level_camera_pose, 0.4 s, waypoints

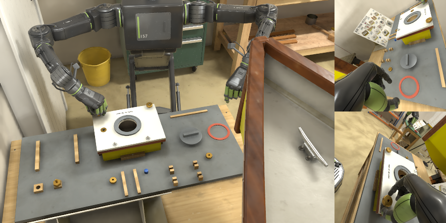R -282 960 968, 0 100 1, 100 0 -10, 18, tips 15 24 124, 15 70 125, 6 44 73, -10 40 66, -21 39 60. L 274 904 1009, 0 100 -1, 66 1 75, 22, tips 15 -21 124, 15 -73 125, 7 -43 74, -10 -40 66, -21 -39 60. Base. Camera 1095, 1 70 71, 100 -1 0
R430740492500600501600500490018t500500500i500500500m500500500r500500500l500500500 L568726502500600499566501575022t500500500i500500500m500500500r500500500l500500500 B500500500

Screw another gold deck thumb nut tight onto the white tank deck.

R430740492500600500583500556011t500505500i500496500 L569726502500600499566501575022t500501500r500500499
